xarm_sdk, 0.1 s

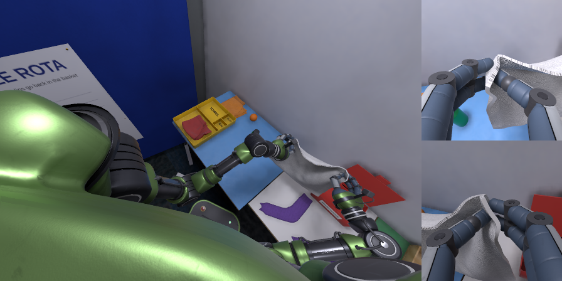R 465 -409 354, 96 -12 -26, -13 -99 0, 0, tips 0 -7 145, 12 5 147, -12 5 148. L 546 -179 356, 83 -43 -34, -53 -80 -29, 0, tips 0 6 145, 12 -6 146, -12 -7 143. Base. Camera 93 26 933, 45 21 -87, 42 -91 0
right.set_servo_cartesian([464.9, -408.8, 354.0, -179.8, -74.7, -7.5])
right.set_gripper_position(0)
right.move_thumb(0.0, -7.5, 145.1)
right.move_index(11.5, 4.7, 146.6)
right.move_middle(-11.5, 4.7, 147.5)
left.set_servo_cartesian([546.0, -179.3, 356.3, -139.7, -63.4, -70.8])
left.set_gripper_position(0)
left.move_thumb(0.0, 5.8, 144.6)
left.move_index(11.5, -6.2, 146.5)
left.move_middle(-11.5, -7.2, 143.3)
base.move(0.0, 0.0, 0.0)

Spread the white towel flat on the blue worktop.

right.set_servo_cartesian([464.9, -408.8, 354.0, -179.9, -74.7, -7.4])
right.set_gripper_position(2)
right.move_thumb(0.0, 15.3, 131.5)
right.move_index(11.5, -13.9, 136.4)
right.move_middle(-11.5, -16.4, 136.2)
left.set_servo_cartesian([546.1, -179.3, 356.3, -140.0, -63.4, -70.6])
left.move_thumb(0.0, -12.4, 134.5)
left.move_index(11.5, 12.8, 136.9)
left.move_middle(-11.5, 2.4, 139.1)
base.move(-0.1, -0.1, 0.0)
